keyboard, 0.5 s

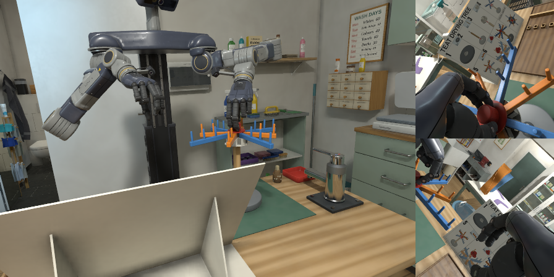R -165 81 699, 19 95 -26, 68 -32 -66, 37, tips 15 21 124, 24 72 125, 7 72 125, -10 40 66, -21 39 59. L 82 138 747, 1 100 1, 33 -1 94, 22, tips 16 -27 124, 24 -64 125, 6 -65 125, -10 -42 56, -22 -42 51. Base. Camera 402, -1 23 97, 100 5 0

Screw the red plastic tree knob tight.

R> x1 L> r1 s1 e46 x15
